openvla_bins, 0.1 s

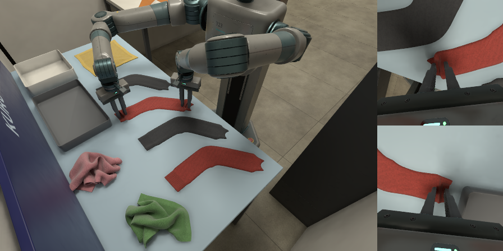R -319 -56 998, -1 62 78, -76 51 -41, 23. L -14 -105 1039, -1 62 78, -96 -24 18, 23. Base. Camera 765, 0 -62 -79

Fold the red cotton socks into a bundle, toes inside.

129 128 129 128 128 128 38 127 127 128 128 128 128 38 128 128 128
